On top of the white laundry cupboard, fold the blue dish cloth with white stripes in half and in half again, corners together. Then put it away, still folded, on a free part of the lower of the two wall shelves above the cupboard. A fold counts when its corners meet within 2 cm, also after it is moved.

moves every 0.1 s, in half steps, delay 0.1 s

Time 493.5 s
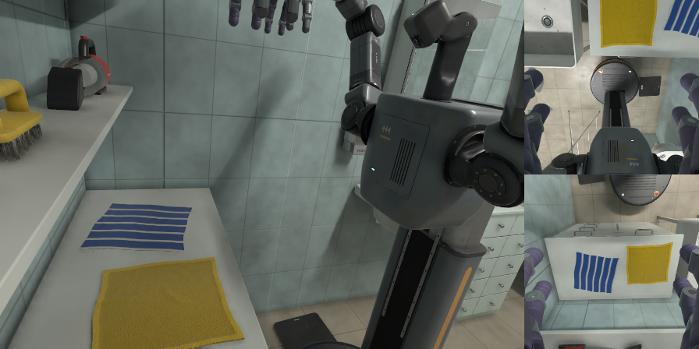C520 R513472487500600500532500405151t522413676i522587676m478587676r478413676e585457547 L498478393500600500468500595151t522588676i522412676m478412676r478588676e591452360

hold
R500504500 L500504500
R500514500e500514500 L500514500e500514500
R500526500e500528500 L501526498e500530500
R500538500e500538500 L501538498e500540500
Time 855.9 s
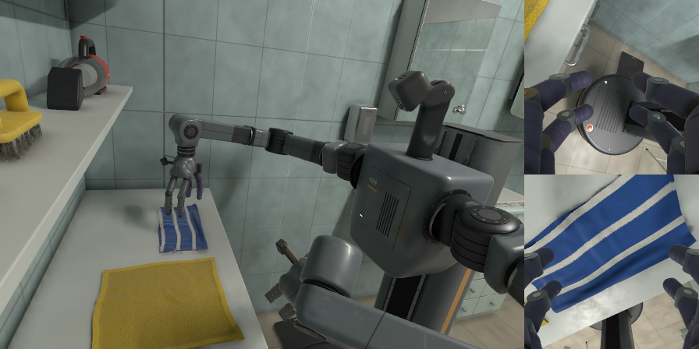C520 R445619496500600500520500598129t522426676i522574676m478574676r478426676e526571563 L533617396494576565572458555044t522532676i522468676m478468676r478532676e629570299

R500516518500464500500
R500514518500464500500
R502516520500466500500
R503520518500464500500
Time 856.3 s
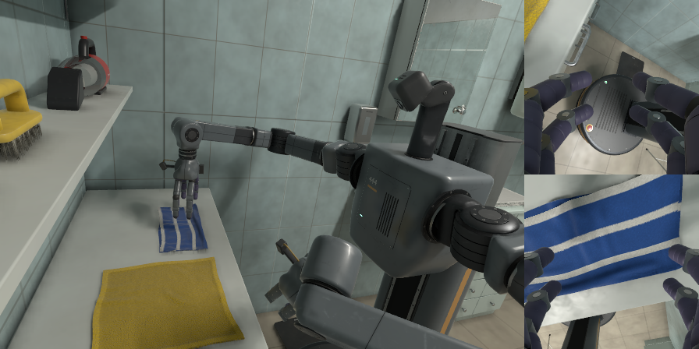C520 R445623500500600500488500599129t522426676i522574676m478574676r478426676e528571565 L533617396494576565572458555044t522532676i522468676m478468676r478532676e629570299

R506524515500472500500
R507530511500486500500
R506530505
R509530502
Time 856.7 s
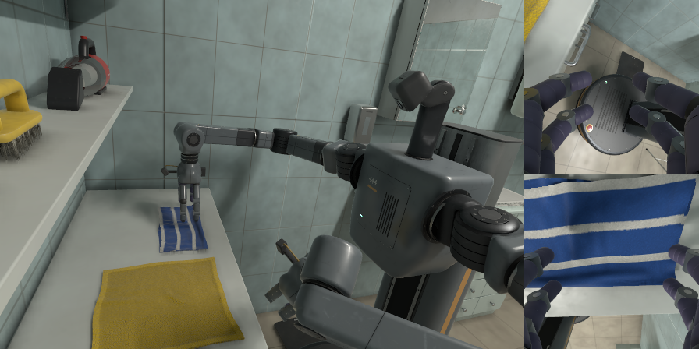C520 R446628504500600500469500595129t522426676i522574676m478574676r478426676e531572568 L533617396494576565572458555044t522532676i522468676m478468676r478532676e629570299

R509528502
R509524502
R506518502
hold
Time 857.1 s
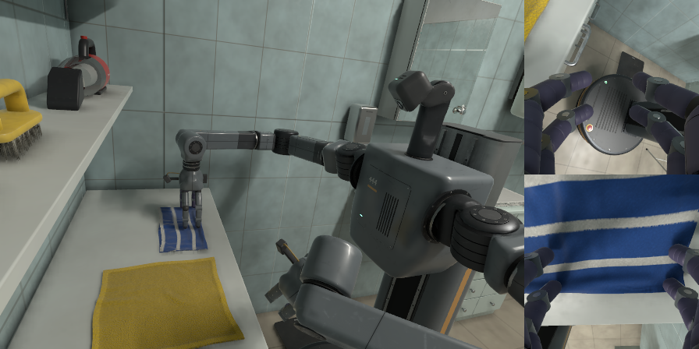C520 R448635504500600500469500595129t522426676i522574676m478574676r478426676e532573569 L533617396494576565572458555044t522532676i522468676m478468676r478532676e629570299

hold
hold
R502500501
R502502501
hold
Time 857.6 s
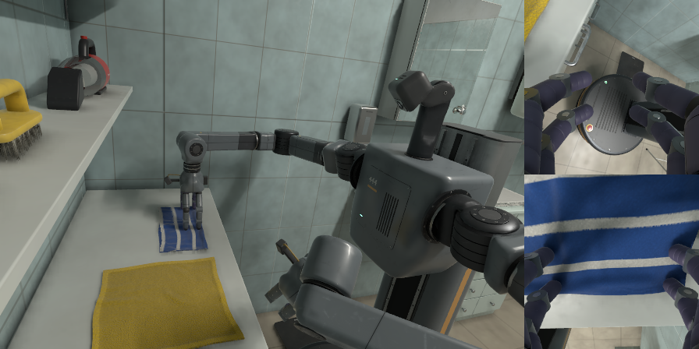C520 R449636505500600500469500595129t522426676i522574676m478574676r478426676e533573569 L533617396494576565572458555044t522532676i522468676m478468676r478532676e629570299

R500502500
hold
hold
R501500498500502500500
R507502495500516500500i500501500
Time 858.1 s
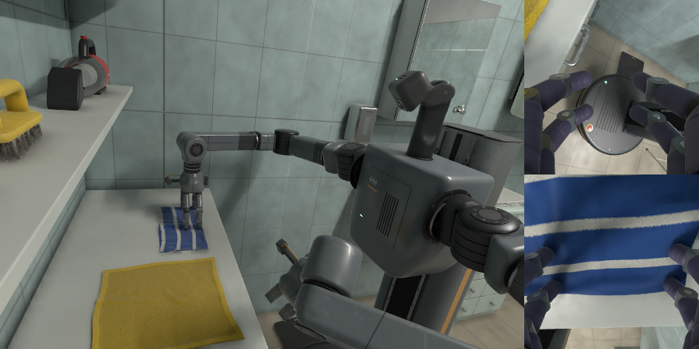C520 R449636505500600500469500595129t522426676i522574676m478574676r478426676e533573569 L533617396494576565572458555044t522532676i522468676m478468676r478532676e629570299

R514504493498530499500
R516504493498536499500
R516504490500538500500
R516504487500538500500i500499500
